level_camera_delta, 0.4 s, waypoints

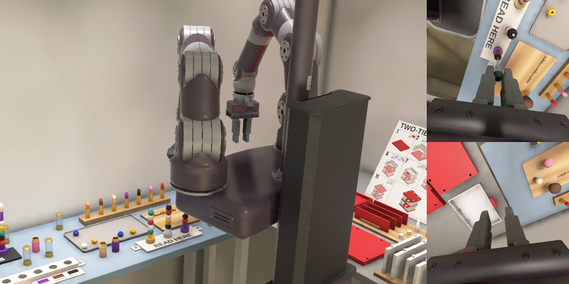R 122 661 1965, 0 100 -1, -93 0 -38, 26. L -42 749 1747, 0 100 -1, -79 0 62, 16. Base. Camera 902, 2 33 94, 100 -5 0

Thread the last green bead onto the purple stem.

R500500500 L500521500500500500495
